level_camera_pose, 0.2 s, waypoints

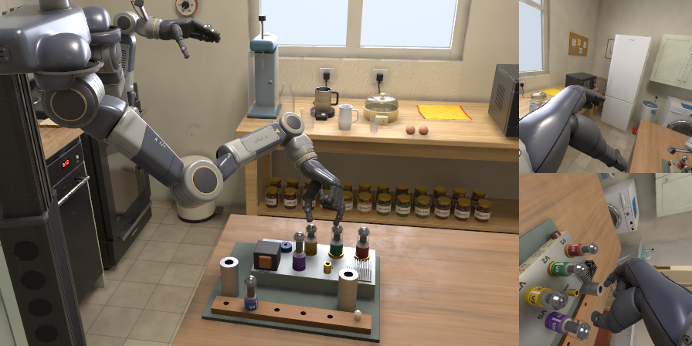R 143 618 1064, -15 83 -54, 97 2 -25, 31, tips 15 15 124, 15 78 126, 7 44 74, -10 40 66, -21 39 59. L -175 286 1520, 67 55 -50, -73 38 -57, 96, tips 15 12 123, 21 -106 124, 4 -106 125, -13 -107 122, -28 -104 102. Base. Camera 797, -1 42 91, 100 2 0
R536654516485583446597502475031t500500500i500500500m500500500r500500500l500500500 L456572630567555450427538443096t500500500i500500500m500500500r500500500l500500500 B500500500

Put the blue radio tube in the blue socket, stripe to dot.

R526653508476582448591501459031t500499500l500499501 L456571630567555450427538443096
